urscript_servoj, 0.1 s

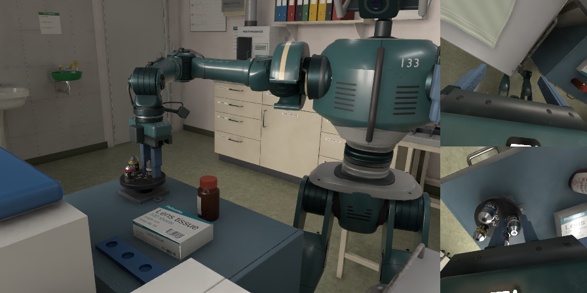R joints 54 95 -55 111 92 -87 -137, 345 -468 72, 2 0 -100, 42 91 0, 31. L joints 126 27 -105 80 -59 98 -129, 484 133 284, 0 0 -100, 0 -100 0, 110. Torso joints 424. Base. Camera 1029 -10 381, -88 -36 -30, -38 92 0
servoj([0.9351, 1.6523, -0.9551, 1.9459, 1.6021, -1.5218, -2.3964]) # right
rq_move(183) # right
servoj([2.1992, 0.4677, -1.8266, 1.3879, -1.0333, 1.7174, -2.2532]) # left
rq_move(0) # left
set_torso([0.424])
set_base([0.000, 0.000, 0.0000])

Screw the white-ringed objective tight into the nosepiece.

servoj([0.9342, 1.6522, -0.9543, 1.9460, 1.6017, -1.5219, -2.3699]) # right
rq_move(211) # right
set_base([0.000, 0.000, 0.0002])
